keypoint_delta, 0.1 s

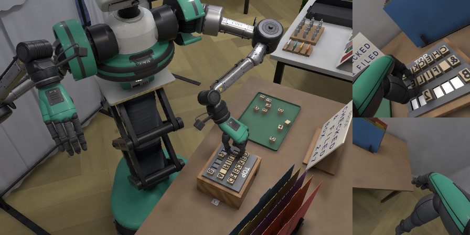R -291 589 560, 0 100 0, 48 0 -88, 96, tips 15 -12 123, 21 106 124, 4 106 125, -13 107 122, -28 104 102. L 157 852 688, 2 100 -4, -85 4 52, 6, tips 16 -32 124, 16 -62 125, 7 -45 63, -11 -43 56, -22 -42 51. Base. Camera 954, -3 70 72, 100 5 0

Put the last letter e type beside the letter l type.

R500500500t500500500i500500500m500500500r500500500 L500500500506499497495500503t501490497i501509497r500500500l500500500 B500500500
